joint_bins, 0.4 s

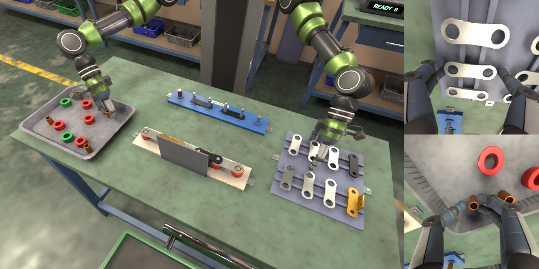R joints 37 -4 85 40 -85 83, 401 -373 872, 1 0 -100, -57 -82 0, 19, tips 0 -18 145, 12 17 147, -12 18 147. L joints 26 -8 89 30 -52 128, 428 343 862, -2 0 -100, 97 -23 -2, 98, tips 0 58 146, 12 -57 146, -12 -57 147. Torso joints 816. Base. Camera 884 43 1439, -62 -9 -78, -18 98 2

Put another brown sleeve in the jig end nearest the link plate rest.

128 128 128 128 128 128 8 128 132 128 128 123 128 128 124 128 128 128 128 128 128 128 198 128 128 127 128 128 128 128 128 128 128 128 128 128
